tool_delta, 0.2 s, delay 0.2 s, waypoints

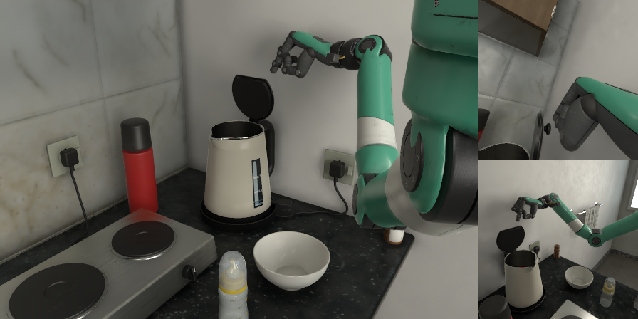R 101 218 1138, -64 66 39, -35 -71 62, 0, tips 29 55 100, 26 59 153, 9 54 93. Camera 648, 0 39 92, 100 1 0

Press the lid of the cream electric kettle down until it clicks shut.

R500477541501500500500t501501500i500500500m500500500
